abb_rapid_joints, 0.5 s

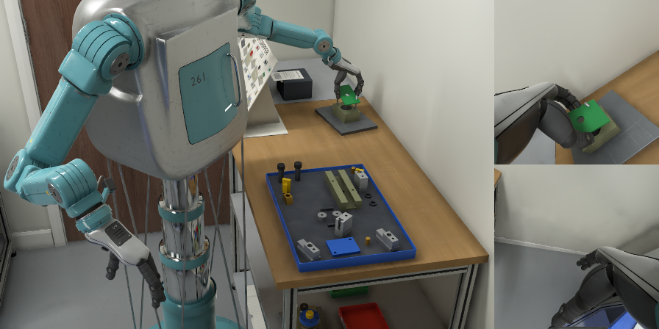R joints -22 29 46 124 53 -83 -15, 287 -482 1093, 0 0 -100, 100 0 0, 96, tips 15 -12 123, 21 106 124, 4 106 125. L joints -41 45 43 69 57 -34 10, 136 752 954, 1 -1 -100, -58 -82 0, 53, tips 16 -12 124, 23 -80 125, 7 -80 125. Torso joints 513. Base. Camera 949 -1106 1888, -47 71 -52, 84 55 -1
T_ROB_R: MoveAbsJ [-22.3,28.9,45.9,123.6,52.9,-83.0,-14.9], vmax, fine, tool0;
T_ROB_R: g_MoveTo 96.0;
T_ROB_R: Set_thumb [15.0,-12.0,123.1];
T_ROB_R: Set_index [21.2,105.6,124.3];
T_ROB_R: Set_middle [4.0,106.3,125.3];
T_ROB_L: MoveAbsJ [-41.1,44.6,42.9,68.6,56.9,-34.5,10.0], vmax, fine, tool0;
T_ROB_L: g_MoveTo 52.6;
T_ROB_L: Set_thumb [16.0,-12.5,124.4];
T_ROB_L: Set_index [23.4,-80.4,125.2];
T_ROB_L: Set_middle [6.8,-79.7,124.9];
Set_torso [513.4];
Set_base [0.0,0.0,0.0];

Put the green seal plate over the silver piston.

T_ROB_L: MoveAbsJ [-40.7,44.6,42.6,67.8,57.5,-34.0,9.3], vmax, fine, tool0;
T_ROB_L: g_MoveTo 37.2;
T_ROB_L: Set_thumb [16.4,-28.8,122.3];
T_ROB_L: Set_index [22.7,-71.6,124.3];
T_ROB_L: Set_middle [6.5,-71.5,123.2];
